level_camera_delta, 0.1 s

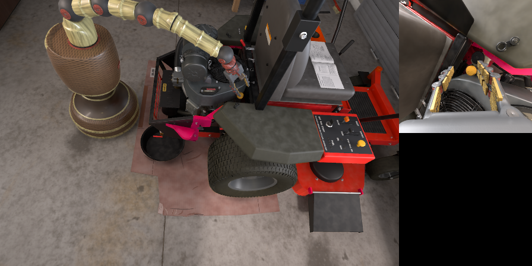R 355 990 902, 54 84 2, -69 46 -55, 65. Camera 1727, 9 86 51, 99 -11 0

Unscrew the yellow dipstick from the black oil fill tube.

R500503500501500500500
